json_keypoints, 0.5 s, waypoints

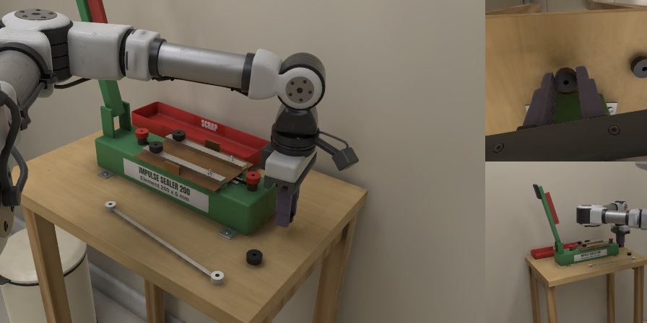R 682 -138 39, 0 0 -100, -100 -3 0, 23. Base. Camera 76 -327 487, 79 36 -49, 43 -90 5
{"arm": {"points": [681.1, -137.7, 159.5, 703.2, -137.3, 39.5, 660.0, -138.4, 39.4]}, "base": [0.0, 0.0, 0.000]}

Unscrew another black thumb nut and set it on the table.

{"arm": {"points": [681.2, -136.9, 136.8, 691.7, -138.4, 16.8, 671.9, -135.2, 16.7]}, "base": [0.0, 0.2, 0.000]}
